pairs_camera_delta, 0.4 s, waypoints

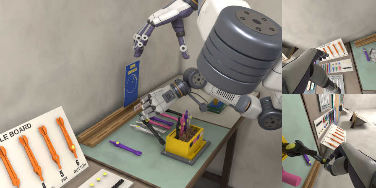R 11 79 1114, -68 47 56, -48 29 -83, 0, tips 15 38 124, 16 57 126, 6 45 64, -10 42 57, -22 41 51. L 53 -103 791, -3 92 39, 98 10 -15, 96, tips 15 12 123, 21 -106 124, 4 -106 125, -13 -107 122, -28 -104 102. Base. Camera 643, 4 -92 -39

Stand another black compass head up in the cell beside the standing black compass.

R: position x=+101 y=-30 z=-60 rotation rx=+13.1 ry=-7.8 rz=+22.7 thumb thumb_x=+1 thumb_y=+9 thumb_z=-3 index index_x=+2 index_y=-10 index_z=-3 middle middle_x=+0 middle_y=+0 middle_z=+0 ring ring_x=+0 ring_y=-1 ring_z=+1 little little_x=+1 little_y=-1 little_z=+0 | L: position x=+0 y=+0 z=+0 rotation rx=+0.0 ry=+0.0 rz=+0.0 | base forward=+0 left=+0 turn_left=+0.0
